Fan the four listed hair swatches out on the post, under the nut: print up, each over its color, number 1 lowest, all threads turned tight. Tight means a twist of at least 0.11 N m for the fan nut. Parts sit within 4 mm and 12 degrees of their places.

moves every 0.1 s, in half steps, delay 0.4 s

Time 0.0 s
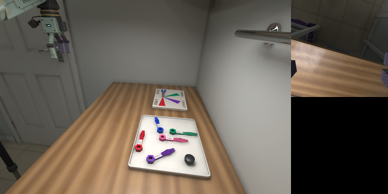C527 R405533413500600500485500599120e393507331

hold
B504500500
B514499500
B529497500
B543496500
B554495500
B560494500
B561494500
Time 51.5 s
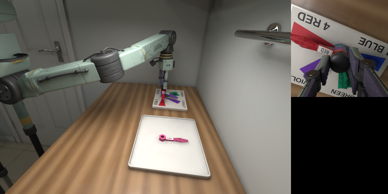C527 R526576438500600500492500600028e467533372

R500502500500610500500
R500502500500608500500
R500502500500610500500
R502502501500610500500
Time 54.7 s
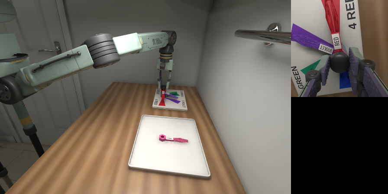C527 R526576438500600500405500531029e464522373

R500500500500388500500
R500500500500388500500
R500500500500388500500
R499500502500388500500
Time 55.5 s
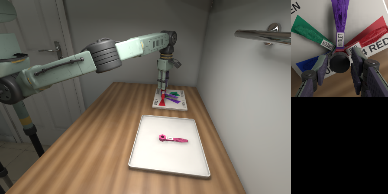C527 R526576439499600500455500411036e465526373

R500500500500388500500
R499500502500388500500
R500500500500388500500
R500500500500390500500
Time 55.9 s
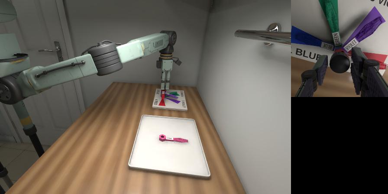C527 R526576438500600500534500406036e466528373

R500500500500388500500
R498500499500390500500
R498500499500390500500
R500500500500390500500
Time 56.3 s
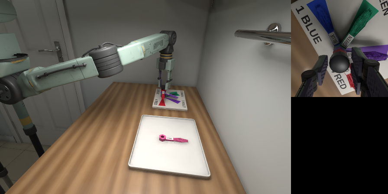C527 R526576439500600500592500461036e466530373

R500500500500388500500
R500500500500388500500
R501500498500388500500
R502500501500388500500
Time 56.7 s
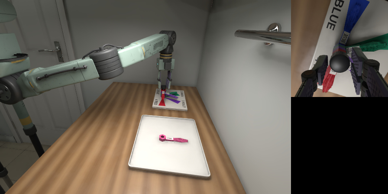C527 R526576438500600500592500539036e467531372

R502500501500390500500
R500500500500390500500
R498500499500396500500
R500500500500424500500
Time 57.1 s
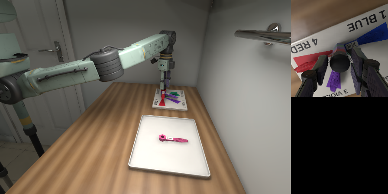C527 R526576438500600500533500594036e467532372

R500500500498458499486
R500500500498492499500
R500500500500520500500
R500500500502558501500
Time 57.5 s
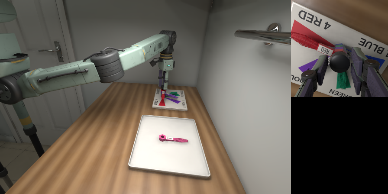C527 R526576438500600500463500593036e467533372

R500500500500590500500
R500500500500606500500
R500500500500608500500
R500500500500608500500
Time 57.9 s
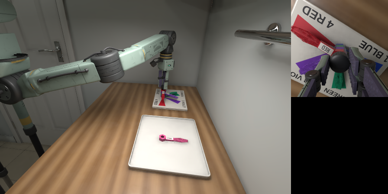C527 R526576438500600500476500597028e467533372

R500500500500606500500
R500500500500606500500
R500500500500610500500
R500500500500608500500
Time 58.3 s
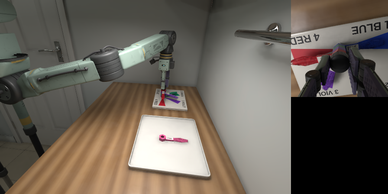C527 R526576438500600500552500586028e467532372

R500500500500608500500
R500500500500608500500
R500500500500608500500
R500500500500608500500
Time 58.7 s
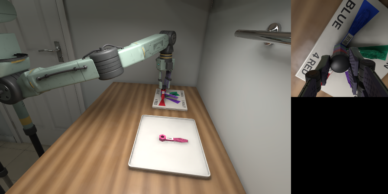C527 R526576439500600500597500525028e467531372

R500500500500606500500
R500500500500608500500
R500500500500608500500e500500500
R500500500500610500500
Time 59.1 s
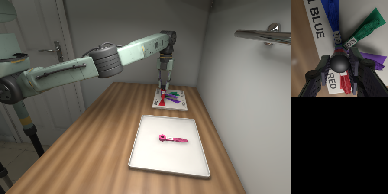C527 R526576439500600500585500448028e466529372

R500500500500608500500
R500500500500606500500
R500500500500608500500
R500500500500610500500
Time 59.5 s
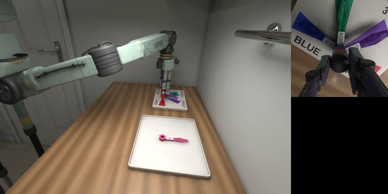C527 R526576439500600500523500403028e466529372

R500500500500608500500
R500500500500608500500
R500500500500608500500
R500500500500608500500
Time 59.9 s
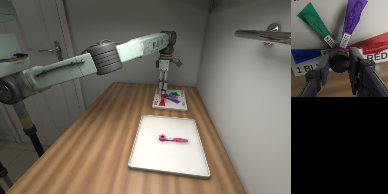C527 R526576439500600500448500415028e465527372

R500500500500600500500
R500500500500564500500
R500500500500524500500
hold
